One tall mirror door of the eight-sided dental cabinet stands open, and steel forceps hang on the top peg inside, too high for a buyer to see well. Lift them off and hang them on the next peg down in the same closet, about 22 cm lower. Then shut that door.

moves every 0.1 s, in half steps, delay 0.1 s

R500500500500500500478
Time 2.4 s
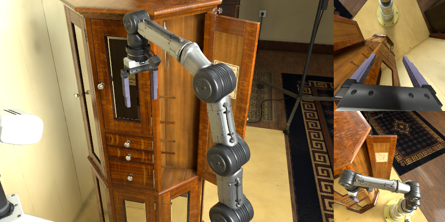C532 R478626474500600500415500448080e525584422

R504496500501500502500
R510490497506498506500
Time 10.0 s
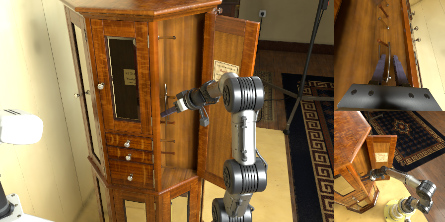C532 R496658508443564551427491432022e539586411

R552464465499510498500
R565470465500522496500
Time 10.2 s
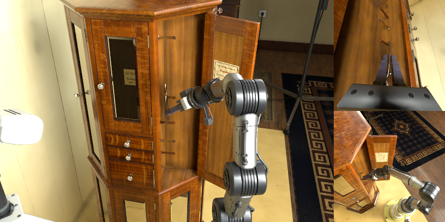C532 R500655505444564552426491433004e540585406

R575474466501530493500
R581474465500534491500
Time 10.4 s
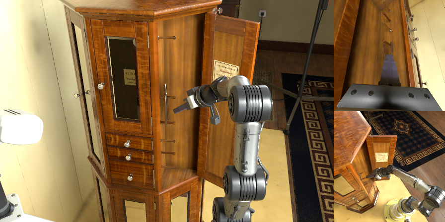C532 R509651500451565558420492441000e540585393

R582474462498534492500
R585474463498534492500
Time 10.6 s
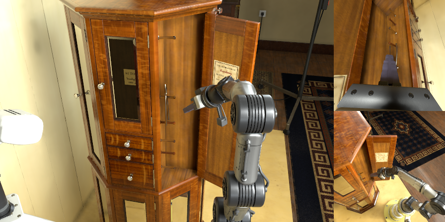C532 R515648497459566562414494449000e539586388

R587474464498536492500
R587474464496536493500
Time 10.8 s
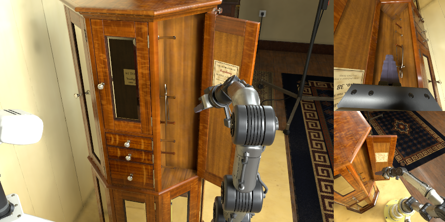C532 R525645493469567567408496461000e537587380

R586472465494536494500
R585472468495536496500
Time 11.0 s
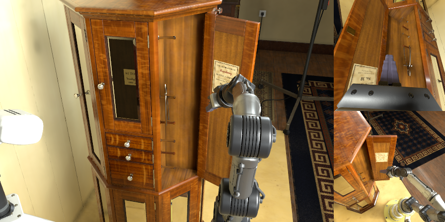C532 R534642489480569570404498473000e534588374

R585472472496536497500
R586472474495536498500
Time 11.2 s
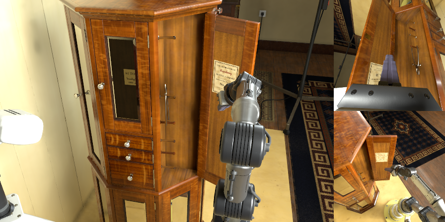C532 R543639485490570571401499487000e530590371

R583476480495534498500
R578484489495532498500
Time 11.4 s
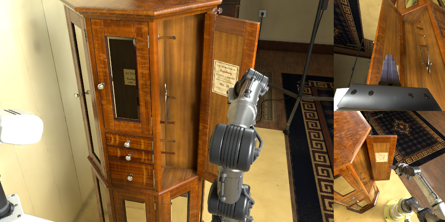C532 R553636482500571570400500500000e526590370

R565492494496526500500
R544498497498516501500
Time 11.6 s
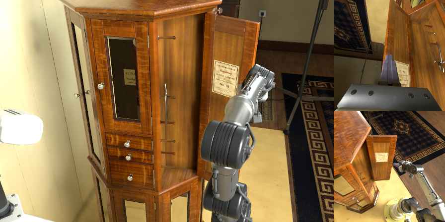C532 R561634481509573568401500512000e524590373

R525498500500508500500
hold
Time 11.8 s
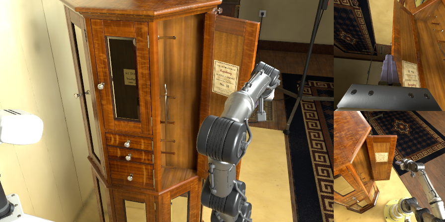C532 R566634480512573567402499519000e523589375

hold
hold
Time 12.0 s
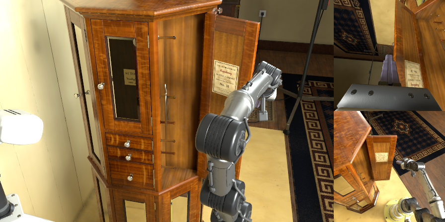C532 R568633481513573567402500520000e522589376

hold
R506502511
R514502522500502500500
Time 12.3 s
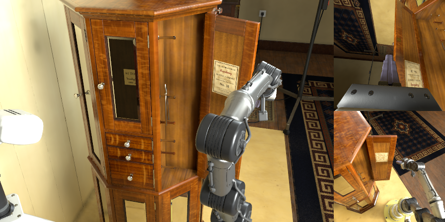C532 R568633481514573567402500520000e523588376

R519500540500500500500
R521498552502496499500
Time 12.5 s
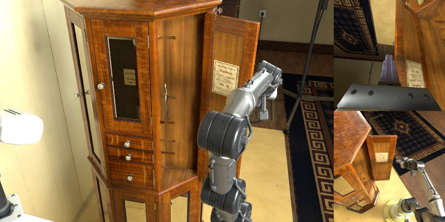C532 R569634483514573567402500521000e524588378

R512500548500492500500
R499500532500488500500
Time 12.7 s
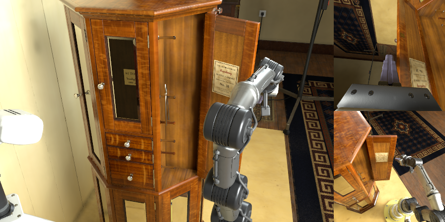C532 R571634489513573567402500519000e527586383

R484500516499484498500
R470500500496482500500
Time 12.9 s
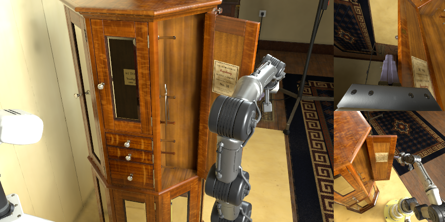C532 R572634492510573567401500515000e529585387

R460500481496484500500
R455500463496488500500
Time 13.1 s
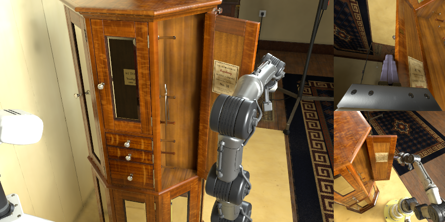C532 R568634492505575566400500507000e529585385

R436500457496488502500
R423500458496488502500
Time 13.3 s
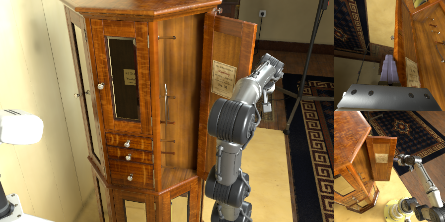C532 R563634487502576565400501503000e527587380

R412500464495484503500
R413500465494482501500
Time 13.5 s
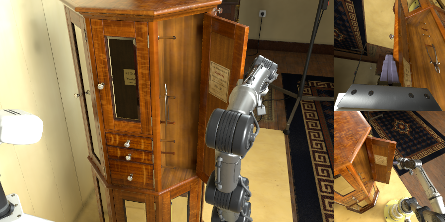C532 R556634484500576565400500499000e527588376

R410500472496482500500
R405500481497480499500
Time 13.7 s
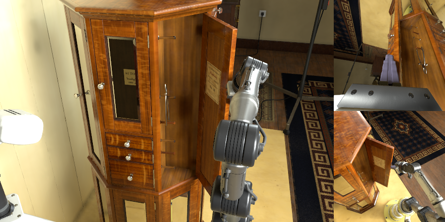C532 R544634479494578562400500491000e534590368

R405500492497478499500
R406500503496478502500
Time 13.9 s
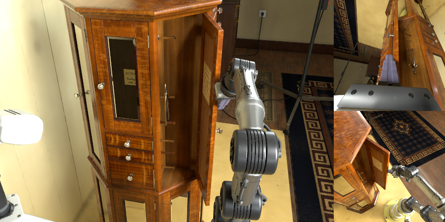C532 R534634477490579561401501483000e542590367

R406500515496480502500
R409500525498482501500
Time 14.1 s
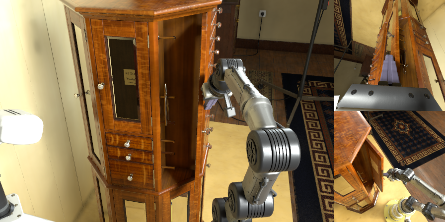C532 R526634478487579560403500477000e546590369

R416500534498486501500
R427500542498488501500
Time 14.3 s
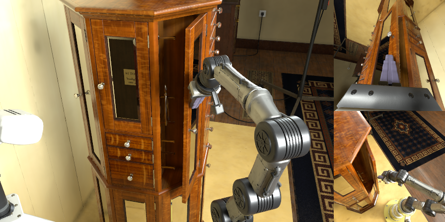C532 R516634480483580558404500471000e550588375

R439500542500492500500
R451500540500494500500
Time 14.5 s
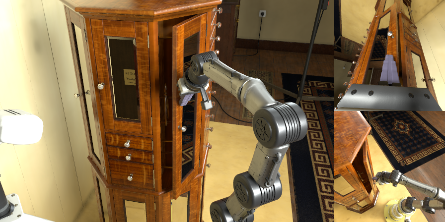C532 R506634486480580556406500466000e549584386

R464500533
R472500529
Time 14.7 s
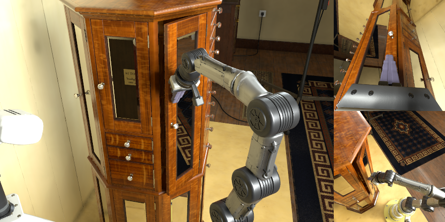C532 R502634489480580556406501465000e548584389

R481500524500498500500
R486500521
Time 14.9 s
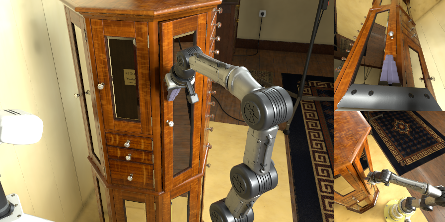C532 R498634493479580556407500464000e546583395

R489500517
R491500512
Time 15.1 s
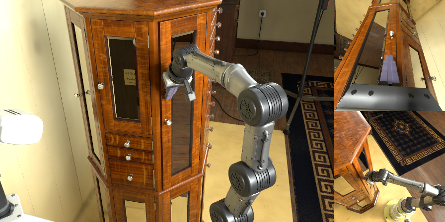C532 R497634495479581555407500464000e545583396

R497500506
hold
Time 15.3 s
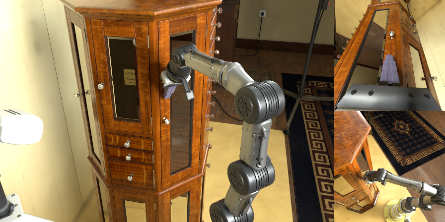C532 R496634496479581555407500464000e544583397

hold
R503496494
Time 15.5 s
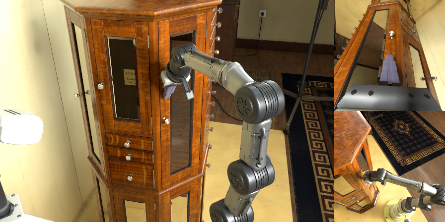C532 R496634496479581555407500464000e544583398

R510494481501500502540
R523488458501500502540
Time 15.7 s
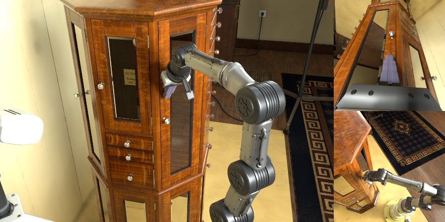C532 R497633495479581555407500464000e545583397

R531482440500500500540
R534478432500500500540
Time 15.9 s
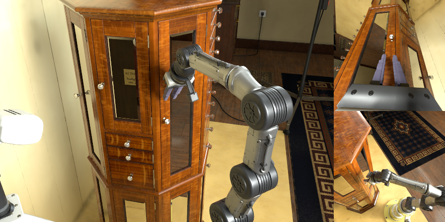C532 R501631488478580556407500464034e549584389

R530480434500500500540
R522484449499500498532
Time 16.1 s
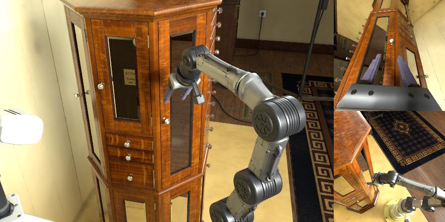C532 R503629482478580556407500464055e551585385

R513490470
R506496485
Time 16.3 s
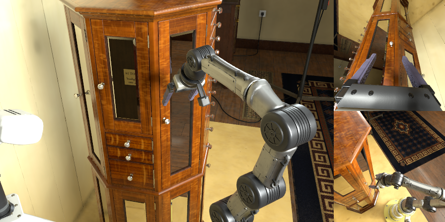C532 R506627477479580556407500464080e555587379

hold
hold
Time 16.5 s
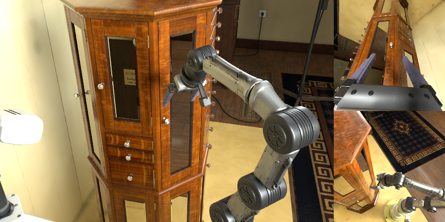C532 R506627476479580555407501464080e555587379

hold
hold
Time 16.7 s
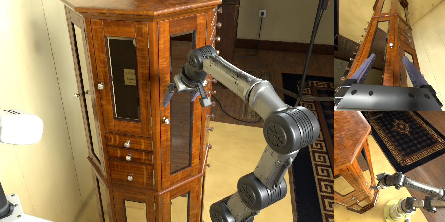C532 R506627476479581555407501464080e555587379

hold
hold
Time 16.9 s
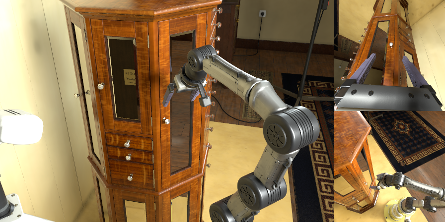C532 R506627476479581555407500464080e555587379

hold
hold
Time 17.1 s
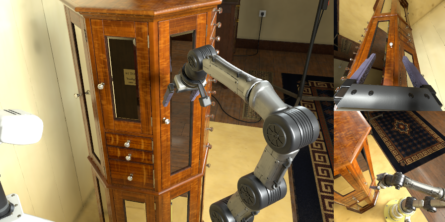C532 R506627476479581555407500464080e555587379

hold
hold
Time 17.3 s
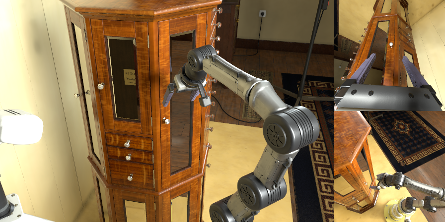C532 R506627476479581555407500464080e555587379

done
